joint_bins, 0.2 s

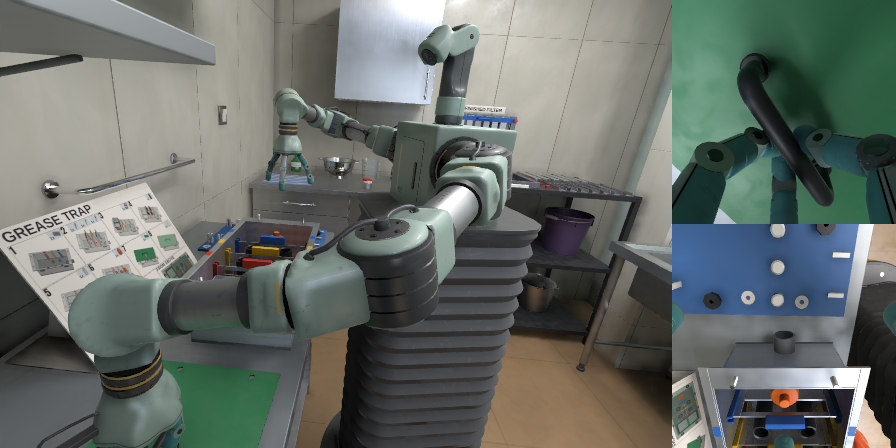R joints 103 63 -86 120 -121 125 54, 402 -312 261, 0 0 -100, -77 64 0, 142, tips 0 -82 146, 71 41 147, -70 41 147. L joints 78 53 -92 65 -119 92 -26, 553 462 40, -1 0 -100, 98 -19 -1, 1, tips 0 15 145, 5 -3 145, -5 -3 145. Torso joints 432. Base. Camera 382 790 492, -13 -94 -32, -99 11 7

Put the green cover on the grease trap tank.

128 128 128 128 128 128 128 255 128 128 128 128 128 128 128 128 128 134 130 127 132 127 134 127 68 128 128 128 128 128 128 128 128 128 128 128 128 128
